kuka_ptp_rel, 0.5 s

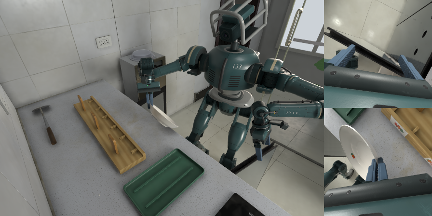R joints 62 47 -34 108 77 -102 2, 495 -224 528, 32 30 -90, 70 -72 1, 3. L joints 96 66 -104 134 76 -99 -26, 331 308 393, 4 34 -94, 100 -6 2, 110. Torso joints 248. Base. Camera 1059 291 1057, -64 -50 -58, -60 80 -3

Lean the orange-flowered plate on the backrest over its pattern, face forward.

R: PTP_REL {A1 15.39, A2 -10.08, A3 -7.98, A4 -23.63, A5 -12.45, A6 4.31, A7 -26.04}
R: GRIP(0.3)
L: PTP_REL {A1 0.21, A2 0.05, A3 0.14, A4 0.05, A5 0.26, A6 -0.17, A7 -0.06}
SET_torso({t1 -1.6})
